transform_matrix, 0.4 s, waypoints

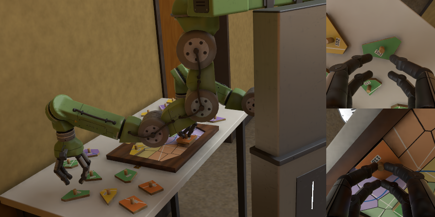R 422 53 51, 2 1 -100, 22 97 2, 7, tips 18 -11 147, 18 13 147, -18 6 145, -18 -6 145. L 345 554 58, 0 -1 -100, 50 87 -1, 30, tips 18 23 146, 18 -23 147, -18 -23 146, -18 23 146. Base. Camera -784 803 657, 83 -45 -32, -51 -86 -10
right matrix: -0.974 0.224 0.024 0.422 0.224 0.974 0.015 0.053 -0.020 0.020 -1.000 0.051; gripper: 0.007; thumb: 0.018 -0.011 0.147; index: 0.018 0.013 0.147; middle: -0.018 0.006 0.145; ring: -0.018 -0.006 0.145
left matrix: -0.866 0.500 0.004 0.345 0.500 0.866 -0.013 0.554 -0.010 -0.009 -1.000 0.058; gripper: 0.030; thumb: 0.018 0.023 0.146; index: 0.018 -0.023 0.147; middle: -0.018 -0.023 0.146; ring: -0.018 0.023 0.146
base: 0.000 0.000 0.000

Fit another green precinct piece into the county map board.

right matrix: -0.974 0.223 0.024 0.422 0.224 0.975 0.015 0.052 -0.020 0.020 -1.000 0.051; gripper: 0.000; thumb: 0.018 -0.003 0.144; index: 0.018 0.001 0.142; middle: -0.018 -0.001 0.142; ring: -0.018 0.001 0.142
left matrix: -0.878 0.478 -0.003 0.342 0.478 0.878 -0.003 0.559 0.001 -0.004 -1.000 0.049; thumb: 0.018 0.023 0.147; middle: -0.018 -0.023 0.147
